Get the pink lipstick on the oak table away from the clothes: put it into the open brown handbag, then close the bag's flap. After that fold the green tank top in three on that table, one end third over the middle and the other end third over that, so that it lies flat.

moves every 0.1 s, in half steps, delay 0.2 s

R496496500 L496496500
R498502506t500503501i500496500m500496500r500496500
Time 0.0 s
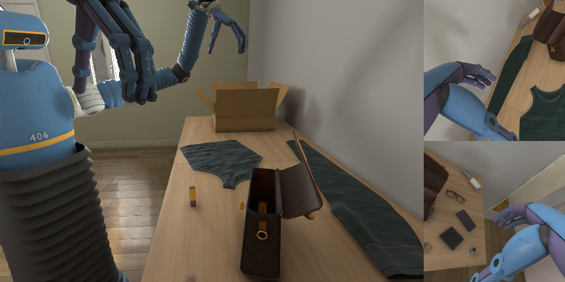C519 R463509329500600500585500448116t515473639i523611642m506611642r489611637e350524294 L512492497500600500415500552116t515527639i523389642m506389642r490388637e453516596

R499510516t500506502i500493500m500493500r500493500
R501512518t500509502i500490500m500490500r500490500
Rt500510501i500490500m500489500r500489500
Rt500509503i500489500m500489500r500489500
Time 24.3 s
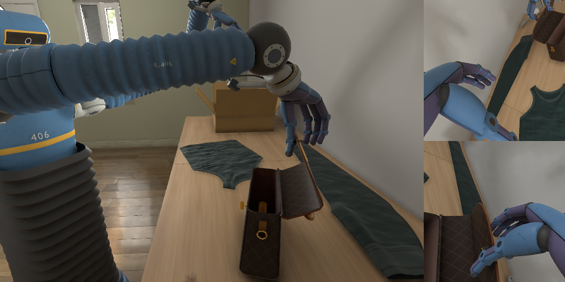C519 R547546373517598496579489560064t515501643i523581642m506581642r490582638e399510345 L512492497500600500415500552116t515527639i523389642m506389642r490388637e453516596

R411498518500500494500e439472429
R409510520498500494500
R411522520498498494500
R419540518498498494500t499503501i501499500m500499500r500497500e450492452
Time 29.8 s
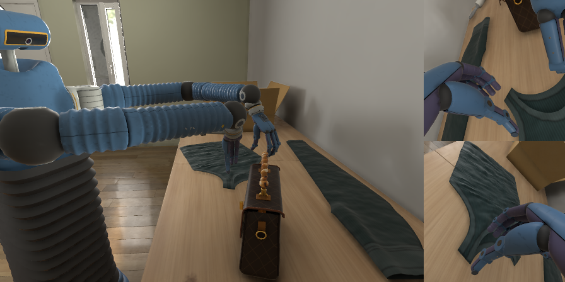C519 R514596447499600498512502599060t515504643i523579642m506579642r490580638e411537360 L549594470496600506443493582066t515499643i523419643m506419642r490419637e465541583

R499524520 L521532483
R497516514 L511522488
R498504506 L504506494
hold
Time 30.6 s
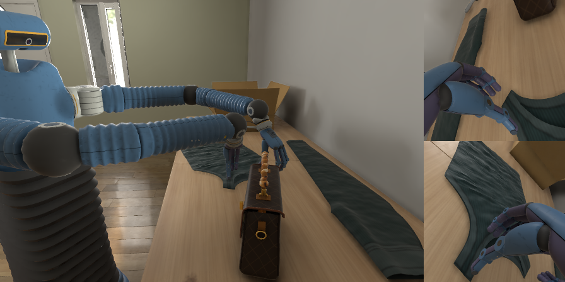C519 R515605454499600498512502599060t515504643i523579642m506579642r490580638e413543364 L555604465496600506443493582062t515497643i523421642m506420642r490419637e468544578

hold
L496492500
L494492500
hold
hold
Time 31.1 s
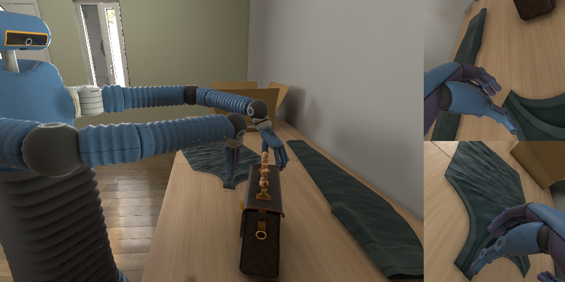C519 R515605454499600498512502599060t515504643i523579642m506579642r490580638e413543364 L555604465496600506443493582062t515497643i523421642m506420642r490419637e468544578

hold
R496502500 L498500500
R496508500 L498506498
R498518498 L498518498
R498526498 L496526500
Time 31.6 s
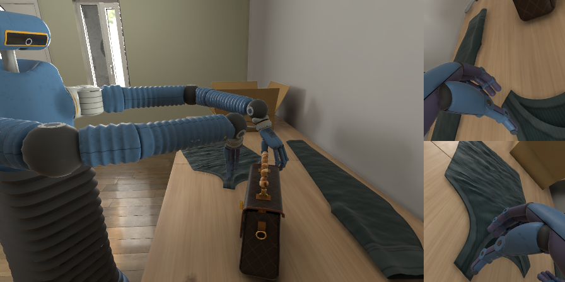C519 R515605454499600498512502599060t515504643i523579642m506579642r490580638e413543364 L554604465496600506443493582062t515497643i523421642m506420642r490419637e468544578

R496526500 L496526500
R496518500 L498518500
R496510500 L498510498
R496504498 L496504500
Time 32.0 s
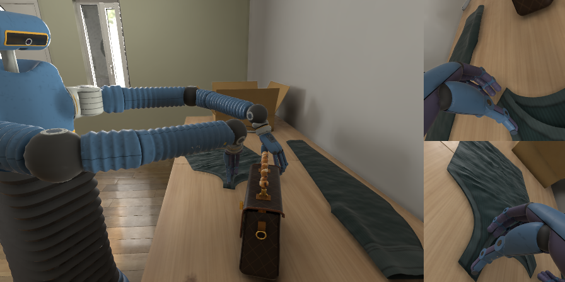C519 R515611454499600498512502599060t515504643i523579642m506579642r490580638e413548365 L554610465496600506443493582062t515497643i523421642m506420642r490419637e468547578

R498500500
hold
hold
hold
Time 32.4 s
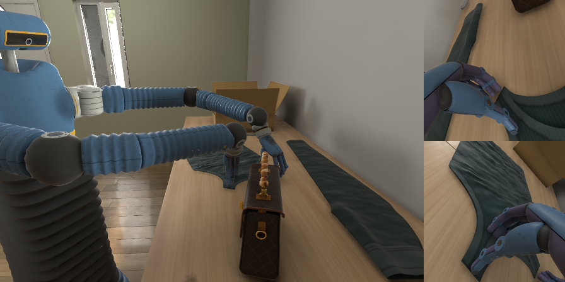C519 R515613454499600498512502599060t515504643i523579642m506579642r490580638e412549365 L554612465496600506443493582062t515497643i523421642m506420642r490419637e468547578

R496496498 L498498498
R496500498 L498500498
R496502500 L496502500
R498504500 L496502500
R498504500 L496502500
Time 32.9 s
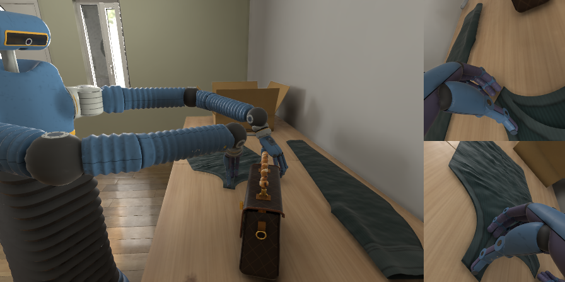C519 R515613454499600498512502599060t515504643i523579642m506579642r490580638e412549365 L554613465496600506443493582062t515497643i523421642m506420642r490419637e468547577

R496504500 L498504500
R496504498r500497500 L496506500t500499500r500503500
R496504496t500505501i500498500m500499500r500494500 L494504496t500495501i500503500m500501500r500507500
R496504494t500510502i500495500m500497500 L492504494t500499500i501501500r500501500
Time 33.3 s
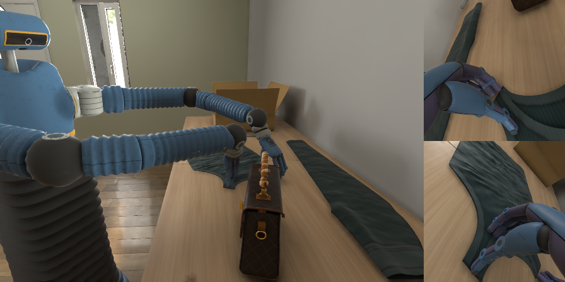C519 R515614454500600498512502599060t515504643i523579642m506579642r490580638e412550365 L554613465496600505443493582062t515497643i523421642m506420642r490419637e468548578

R496504492t500513502i499493499m500496499 L492504494t500497500i501504500m500504500r500502500
R496504492m500496500r500498500 L492502494t500496500i501504501m500505500r500503500
R496504494t500512502i500495500m500496500r500497500 L492502494
R496504494t500511501i500495500m500496500r500496500 L492504494t500495500i500503501m500505500r500505500
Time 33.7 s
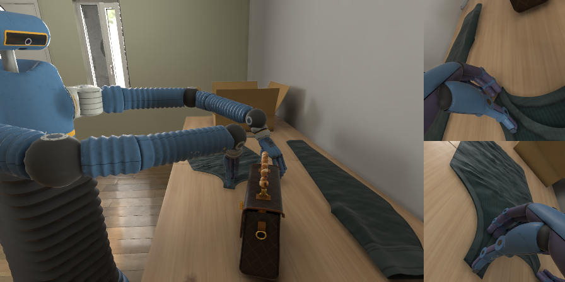C519 R515614453500600498512502599053t515508644i523575642m506577642r490574638e412550365 L554614464497600505443494582057t515494643i523424641m506422642r490422637e468548577

R496504494t500511501m500496500 L492504494t500499500i500499500m501500500r500504500
R496504494t501511501i500496500m500496500r500497500 L492504494t500494501i500502500m500501500r500505500
R496504494t501511501i500495500m500495500r500496500 L492504494t500489501i500504499m500503499r500504500
R496504494t501511501r500496500 L492502492t501487501i500505500
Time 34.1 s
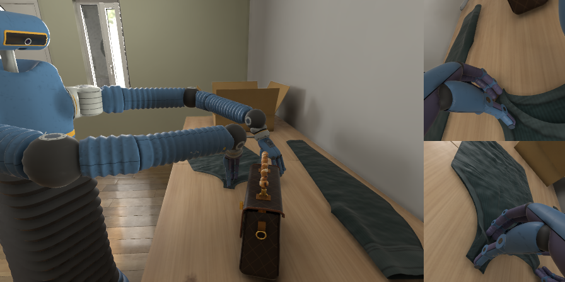C519 R514614452500600498513502599040t514515645i522569641m506572641r490570638e412549364 L553614462497600505443494582046t515488644i522429641m506427642r490429637e468548577

R496504496t501511500i500495499m500496499r500496500 L492502492t501488501i500505500m500504499r500502500
R496502496t501511500i500495499m500496499r500496500 L492502494t502489501i500505500m500504500r500503500
R496504494t501510500i500495499m500496499r500496500 L492504494t502489501i500505500m500504500r500504500
R496504494t500509500i500495499m500495500r500495500 L492504494m500504500r500504500
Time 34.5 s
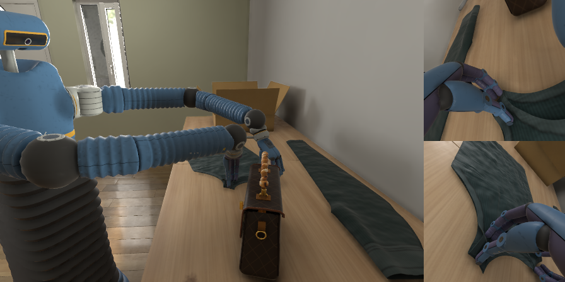C519 R514613450500600498512502599029t515521645i522564641m506567641r490565638e412549363 L552614461496600506443493582034t514481645i522435641m506431641r490433637e469548576

R496502494t500509500i500495499m500495500r500495500 L492502492t502489500i500504499m500503500r500504500
Rt501509500i500495499m500495500r500495500 L492504492t502489500i500504499m500503500
R498504494t501509500i499494500m500496500r500496500 L492504492t502490500i500504499m500503500r500503500
R496504494t501509500i499495500m500496500r500496500 L492502494t502490500i500504500m500504500r499504500
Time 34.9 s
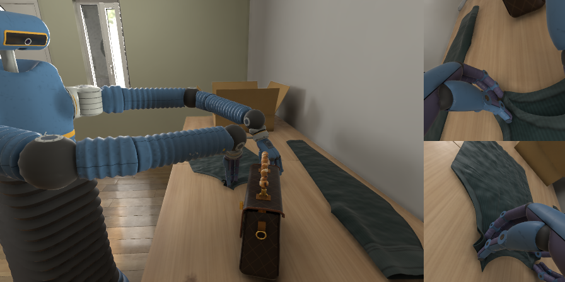C519 R514613449500600498512502599016t515528644i523559640m506561641r490559638e411550362 L551614460496600506443493582024t514476645i523439640m506436641r490438637e469548576

R496504494i499494500m500496500r500496500 L492504494t502490500i500504500
R496504494t501508500i500494499m500496500r500496500 L492504494t502490500i499505500m500504500r500504500
R496504494t501509500i500494499m500497500r500497500 L492504494t502490500i499505500m500503500r500503500
R496504492t501509499i500494498m500497500r500497500 L492504494t502490500i499505499m500504500r500503500
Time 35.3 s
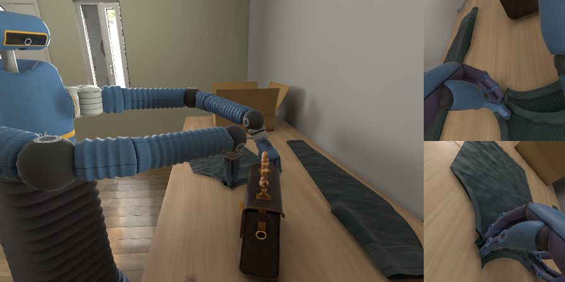C519 R514613449500600498512502599009t515532644i522556641m506556641r490555638e411550361 L550614459496600506443493582017t514472644i523442641m506439641r489442637e469548575

L492504494t502489500i500505499m500503500r500503500
Rt501508499i499493498m500498500r500498500 L494504494i500505499m500503500r500503500
Rt501508499i499492498m500497499r500497500 Lt502489500i500505499r500503500
Rt501509499 Li499505499m500502500
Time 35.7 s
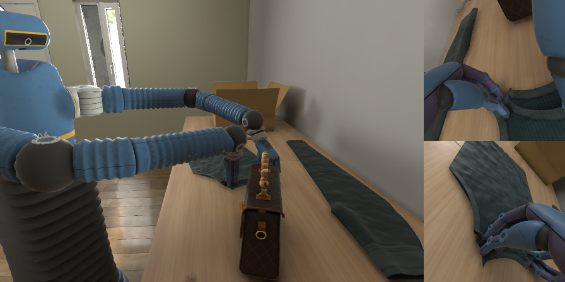C519 R514613448500600498512502599003t515535644i523555641m506553641r490551638e411550360 L549614458496600506443493582010t513469644i522445641m506444641r489446637e470548575

R498504496i499492498m500497500
Rt501510499i498491498m500497500r500498500 Lt503489499r500501500
R496504498 L498502500i500505498m500502499
Rt501510499i498490497m500497500r500498500 Lt503489499r500501500
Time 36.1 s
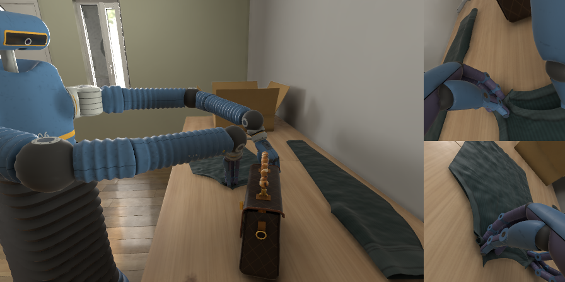C519 R514614447500600498513502599001t515536644i524554642m506550640r490548638e411550360 L549614457496600506443493582009t513469644i522446641m506445641r489448637e470548575

Rt501511499 Lt502488499i499506498m500503499r500502500
Rr500498500 Li499507498
hold
Rt501512499m500498499 Lt502488499r500501500
Li499507498m500503499r500501500
R498502496 L498500500
R496496494 L496494498r500501500
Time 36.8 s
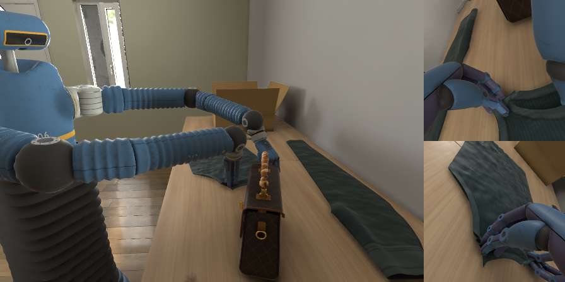C519 R514614447500600498513502599000t514536643i523553642m506548641r490544638e411550360 L549614457496600506443493582006t514467644i523447642m506447641r489451637e470548575

R496484492 L496482494i498507498
R494468490 L498466490t502488499m500504499r500501500
R493450482498500498500 L497448480498502500500i498508497r500501500
R491438472494502498500i498490497e498462492 L496436466494502498500
